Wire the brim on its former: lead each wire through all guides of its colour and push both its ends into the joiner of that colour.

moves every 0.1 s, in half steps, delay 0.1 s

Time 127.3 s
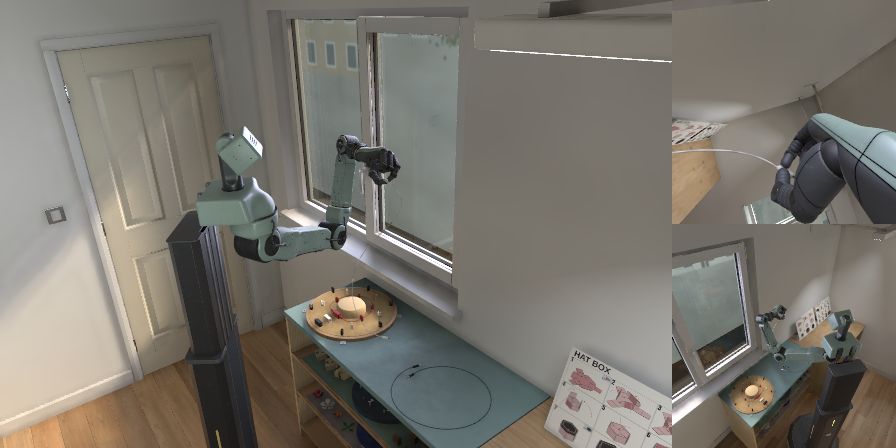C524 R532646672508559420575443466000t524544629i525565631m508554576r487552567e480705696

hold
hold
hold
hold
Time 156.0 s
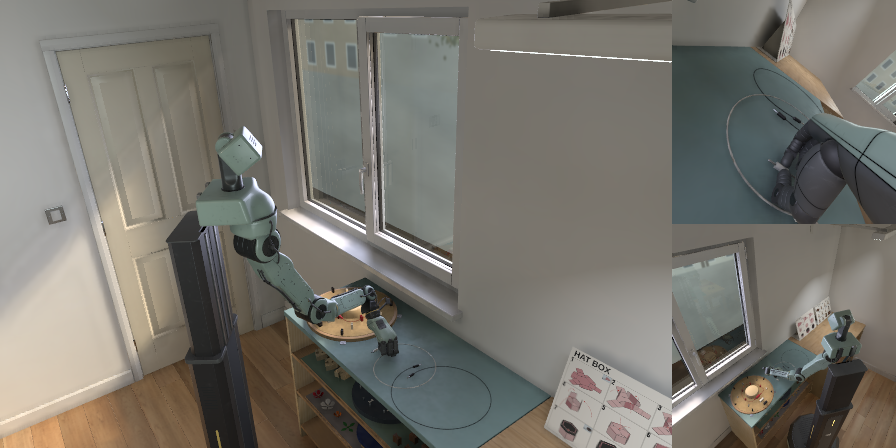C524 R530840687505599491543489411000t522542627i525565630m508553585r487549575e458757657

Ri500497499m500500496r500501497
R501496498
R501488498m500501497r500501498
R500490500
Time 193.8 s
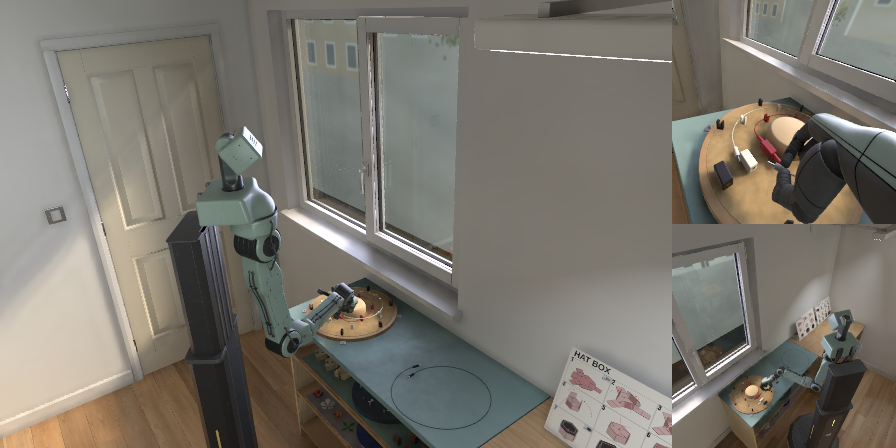C524 R481819733471594518546497589000t522544629i525565631m508554576r487552567e433770628

R494518499
R498514500
R502508501
R502506501495500497500
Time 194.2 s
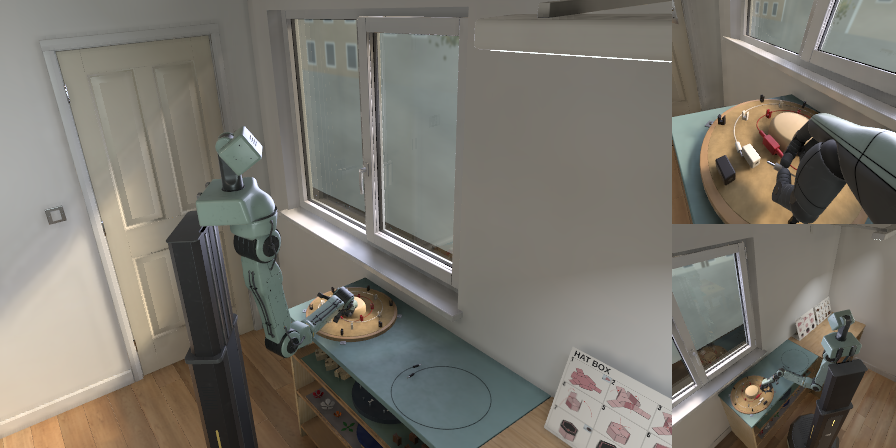C524 R480824733470594518546497589000t522544629i525565631m508554576r487552567e433770627

R499506502490502494500
R492506502487504491500
R488504501485502491500
R490502500490500494500
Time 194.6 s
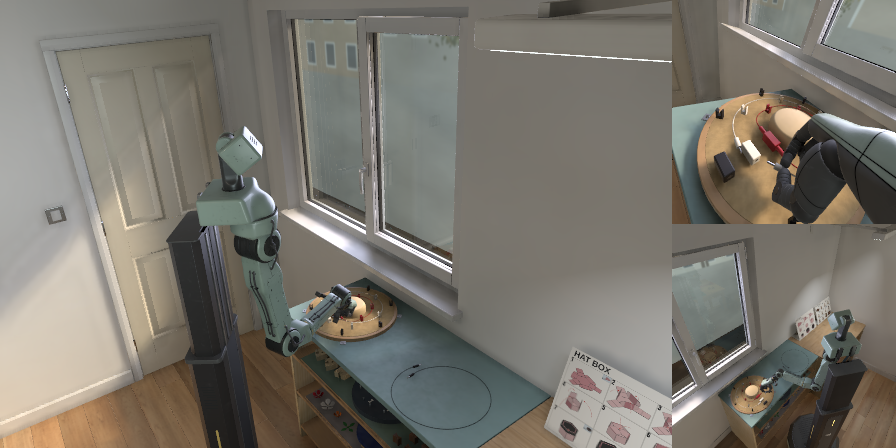C524 R480825733475596511547502588000t522544629i525565631m508554576r487552567e433770628

R496500499
hold
R500500500
hold
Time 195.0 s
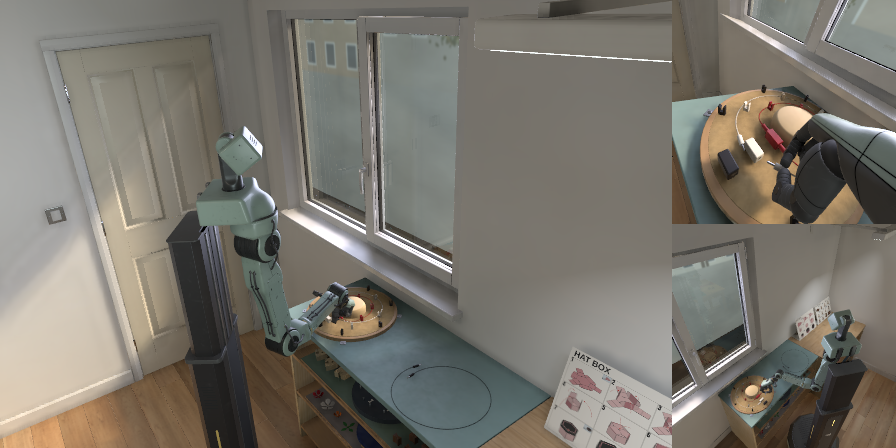C524 R479825733477597509547504588000t522544629i525565631m508554576r487552567e432770629

hold
hold
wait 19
R501508498500502500500
R501518498
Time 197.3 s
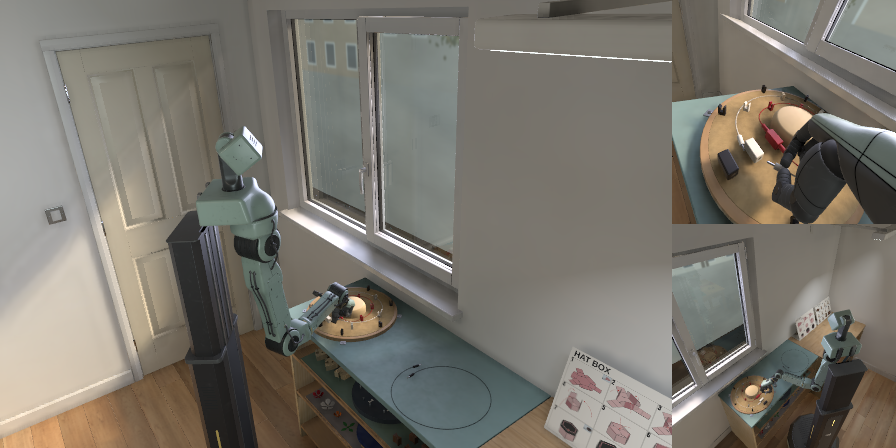C524 R479825733477597509547504588000t522544629i525565631m508554576r487552567e433770629

R500522498
R498520500t503515493
R499518502
R498514500
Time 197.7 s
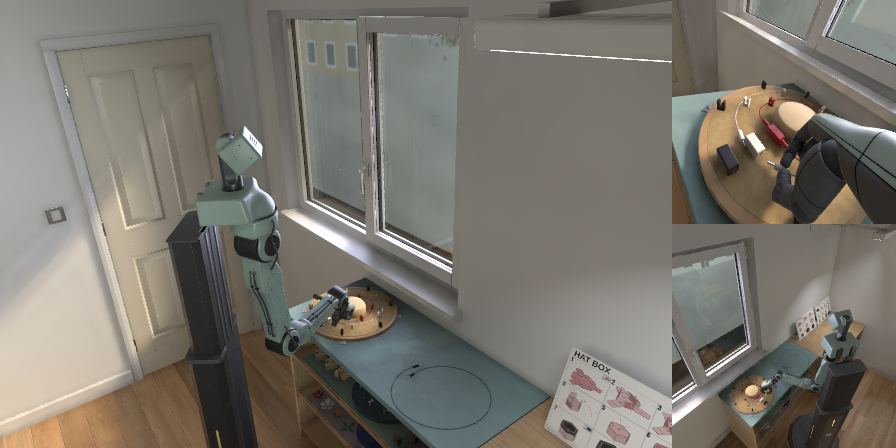C524 R479830733477597509548504588000t523544629i525565631m508554576r487552567e432770629

R501508496
R504504493500502500500
R503500495500504500500
hold
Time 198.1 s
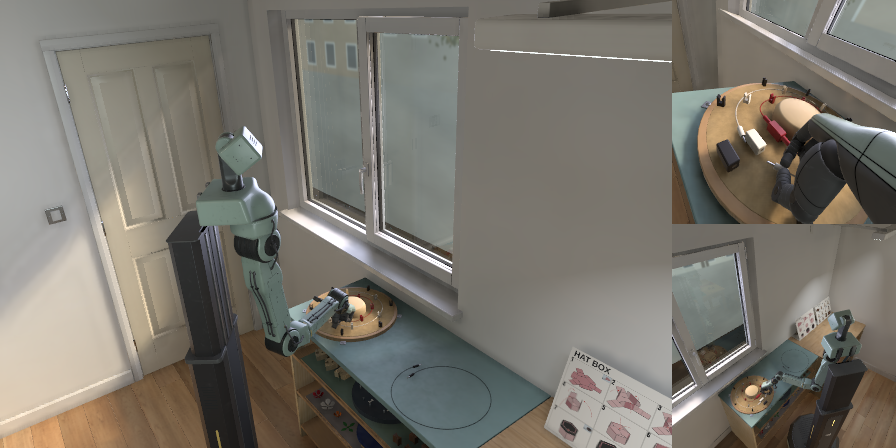C524 R479832732477597509548504587000t523544629i525565631m508554576r487552567e432770628

hold
hold
hold
hold
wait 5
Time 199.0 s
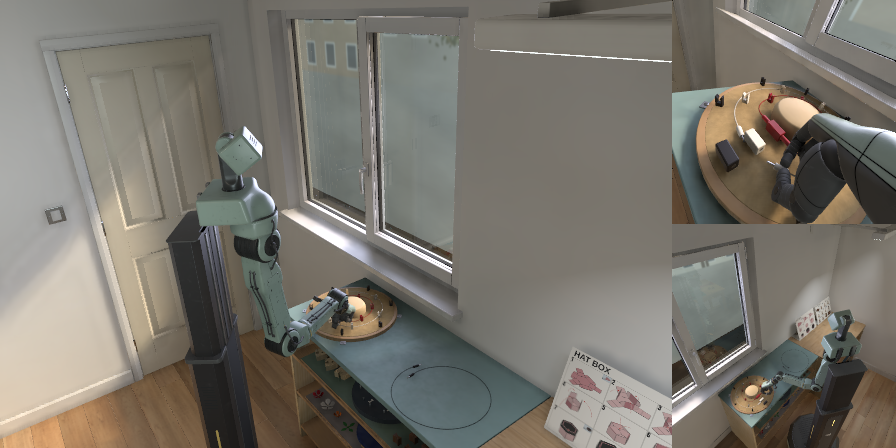C524 R479832732477597509549504587000t523544629i525565631m508554576r487552567e432770628

hold
hold
hold
hold
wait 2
